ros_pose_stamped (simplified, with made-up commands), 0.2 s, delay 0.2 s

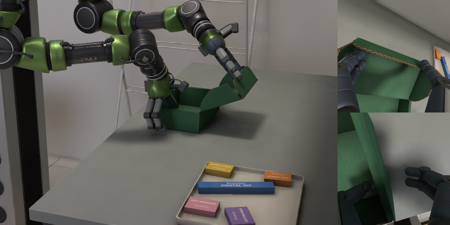R 387 -82 8, 15 -15 -98, -26 -96 11, 40, tips 0 -30 130, 12 28 131, -12 28 131. L 568 24 139, 68 -23 -70, 3 -94 33, 109, tips 0 63 146, 12 -63 146, -12 -63 146. Base. Camera 702 -1410 558, -21 91 -35, 97 23 2
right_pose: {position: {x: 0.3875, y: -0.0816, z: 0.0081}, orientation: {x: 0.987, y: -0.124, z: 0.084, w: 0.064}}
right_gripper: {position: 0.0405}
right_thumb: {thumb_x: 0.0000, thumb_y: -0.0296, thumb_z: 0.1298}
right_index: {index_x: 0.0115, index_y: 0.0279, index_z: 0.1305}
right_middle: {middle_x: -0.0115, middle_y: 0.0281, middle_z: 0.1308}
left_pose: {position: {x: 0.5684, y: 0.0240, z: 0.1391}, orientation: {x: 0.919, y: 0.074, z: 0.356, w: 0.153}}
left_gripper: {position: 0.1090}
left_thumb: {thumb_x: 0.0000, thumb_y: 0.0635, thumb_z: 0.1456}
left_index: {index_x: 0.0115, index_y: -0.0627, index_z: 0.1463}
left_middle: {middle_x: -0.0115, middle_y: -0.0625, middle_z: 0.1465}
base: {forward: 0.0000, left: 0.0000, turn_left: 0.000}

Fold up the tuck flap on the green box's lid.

right_pose: {position: {x: 0.3860, y: -0.0824, z: -0.0011}, orientation: {x: 0.986, y: -0.124, z: 0.079, w: 0.076}}
right_gripper: {position: 0.0538}
right_thumb: {thumb_x: 0.0000, thumb_y: -0.0431, thumb_z: 0.1348}
right_index: {index_x: 0.0115, index_y: 0.0284, index_z: 0.1305}
right_middle: {middle_x: -0.0115, middle_y: 0.0276, middle_z: 0.1306}
left_pose: {position: {x: 0.5799, y: 0.0185, z: 0.1501}, orientation: {x: 0.936, y: 0.170, z: 0.280, w: 0.127}}
left_gripper: {position: 0.1042}
left_thumb: {thumb_x: 0.0000, thumb_y: 0.0589, thumb_z: 0.1469}
left_index: {index_x: 0.0115, index_y: -0.0627, index_z: 0.1464}
left_middle: {middle_x: -0.0115, middle_y: -0.0629, middle_z: 0.1464}
base: {forward: 0.0000, left: -0.0001, turn_left: 0.000}
